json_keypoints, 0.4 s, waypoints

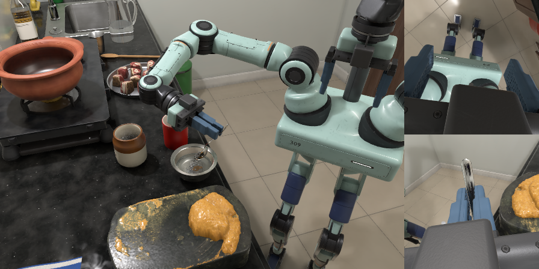R 362 -274 191, 17 97 -17, 98 -17 0, 10. L 297 -4 348, 0 0 -100, 0 -100 0, 94. Camera 963 1 719, -69 -36 -63, -47 88 0
{"right": {"points": [341.8, -390.2, 211.3, 347.7, -271.1, 191.4, 376.9, -276.2, 191.5]}, "left": {"points": [296.9, -4.4, 468.1, 297.4, -61.4, 348.1, 297.2, 52.6, 348.1]}}

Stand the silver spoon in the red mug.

{"right": {"points": [335.9, -421.7, 190.1, 346.9, -302.2, 200.2, 366.6, -305.7, 200.3]}, "left": {"points": [297.1, -4.3, 468.2, 297.6, -61.3, 348.2, 297.4, 52.7, 348.2]}}
